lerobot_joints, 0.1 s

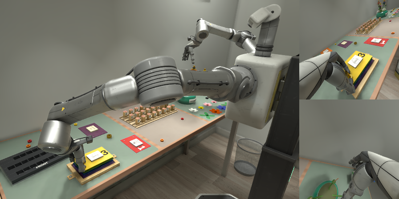R joints 86 77 -60 107 -109 94 -105, 602 -304 318, 0 0 -100, 87 -49 0, 104, tips 9 -10 133, 25 112 135, 7 113 135, -11 113 131. L joints 9 103 -41 80 157 -54 -70, 403 665 53, -12 -20 -97, -86 51 0, 6, tips 17 -35 123, 18 -67 124, 7 -48 74, -11 -44 67. Torso joints 676. Base. Camera -181 966 569, 62 -69 -36, -73 -68 5
{"right_j1.pos": 85.8, "right_j2.pos": 77.3, "right_j3.pos": -59.9, "right_j4.pos": 106.7, "right_j5.pos": -109.1, "right_j6.pos": 94.3, "right_j7.pos": -105.2, "right_grip.pos": 100, "right_thumb_x.pos": 8.8, "right_thumb_y.pos": -9.9, "right_thumb_z.pos": 133.1, "right_index_x.pos": 24.9, "right_index_y.pos": 112.2, "right_index_z.pos": 134.9, "right_middle_x.pos": 6.5, "right_middle_y.pos": 112.7, "right_middle_z.pos": 135.3, "right_ring_x.pos": -11.4, "right_ring_y.pos": 113.1, "right_ring_z.pos": 131.3, "left_j1.pos": 8.8, "left_j2.pos": 103.4, "left_j3.pos": -41.0, "left_j4.pos": 80.1, "left_j5.pos": 156.8, "left_j6.pos": -53.9, "left_j7.pos": -69.9, "left_grip.pos": 6, "left_thumb_x.pos": 17.0, "left_thumb_y.pos": -34.6, "left_thumb_z.pos": 122.6, "left_index_x.pos": 18.2, "left_index_y.pos": -66.9, "left_index_z.pos": 124.3, "left_middle_x.pos": 7.0, "left_middle_y.pos": -47.7, "left_middle_z.pos": 74.1, "left_ring_x.pos": -10.7, "left_ring_y.pos": -43.8, "left_ring_z.pos": 66.7, "t1.pos": 676.2, "forward.pos": 0.0, "left.pos": 0.0, "turn_left.pos": 0.0}

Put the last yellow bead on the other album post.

{"right_j1.pos": 85.8, "right_j2.pos": 77.3, "right_j3.pos": -59.9, "right_j4.pos": 106.7, "right_j5.pos": -109.1, "right_j6.pos": 94.3, "right_j7.pos": -105.2, "right_grip.pos": 100, "right_thumb_x.pos": 8.8, "right_thumb_y.pos": -9.9, "right_thumb_z.pos": 133.1, "right_index_x.pos": 24.9, "right_index_y.pos": 112.2, "right_index_z.pos": 134.9, "right_middle_x.pos": 6.5, "right_middle_y.pos": 112.7, "right_middle_z.pos": 135.4, "right_ring_x.pos": -11.4, "right_ring_y.pos": 113.0, "right_ring_z.pos": 131.4, "left_j1.pos": 8.7, "left_j2.pos": 104.7, "left_j3.pos": -40.7, "left_j4.pos": 80.6, "left_j5.pos": 157.5, "left_j6.pos": -54.5, "left_j7.pos": -69.6, "left_grip.pos": 13, "left_thumb_x.pos": 16.3, "left_thumb_y.pos": -29.6, "left_thumb_z.pos": 122.6, "left_index_x.pos": 17.7, "left_index_y.pos": -71.7, "left_index_z.pos": 124.3, "left_middle_x.pos": 6.9, "left_middle_y.pos": -46.8, "left_middle_z.pos": 78.4, "left_ring_x.pos": -10.8, "left_ring_y.pos": -43.4, "left_ring_z.pos": 69.9, "t1.pos": 676.3, "forward.pos": -0.1, "left.pos": 0.2, "turn_left.pos": 0.0}
